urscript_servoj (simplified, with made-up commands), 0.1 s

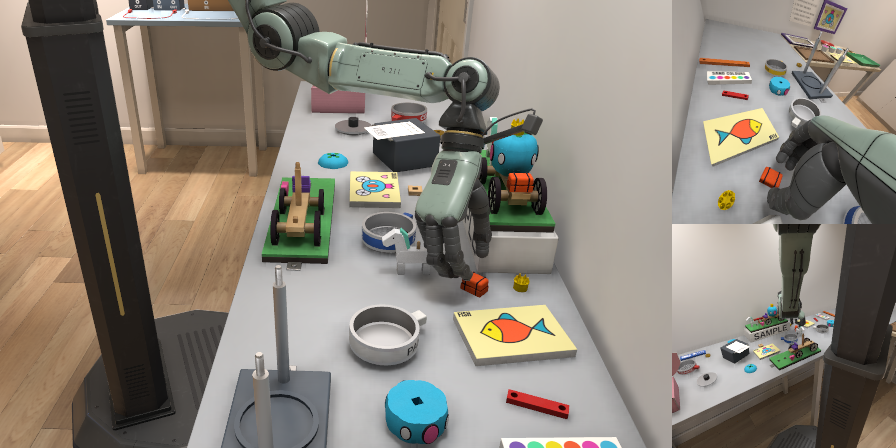R joints 52 31 60 -28 -85 111, 400 -561 53, 29 -15 -95, -89 -40 -21, 38, tips 20 27 148, 31 84 150, 8 84 150, -13 48 80. Torso joints 718. Base. Camera -82 -1221 558, 32 81 -49, 93 -37 0
servoj([0.9097, 0.5347, 1.0541, -0.4865, -1.4872, 1.9357])
rq_move(170)
set_thumb([0.020, 0.027, 0.148])
set_index([0.031, 0.084, 0.150])
set_middle([0.008, 0.084, 0.150])
set_ring([-0.013, 0.048, 0.080])
set_torso([0.718])
set_base([0.000, 0.000, 0.0000])

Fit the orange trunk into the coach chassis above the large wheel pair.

servoj([0.9181, 0.5730, 0.9295, -0.4787, -1.4048, 1.9705])
set_thumb([0.020, 0.027, 0.149])
set_ring([-0.013, 0.048, 0.079])
set_base([0.000, 0.000, -0.0006])
